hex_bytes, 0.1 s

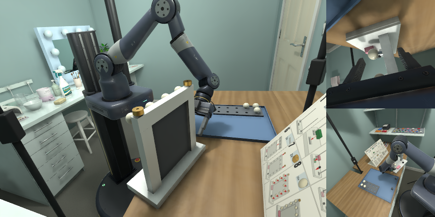R 63 372 567, -48 63 -61, 78 0 -62, 79. Base. Camera 454, -5 43 90, 99 12 0

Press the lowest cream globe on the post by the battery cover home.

80080287A7F280481347C800800800
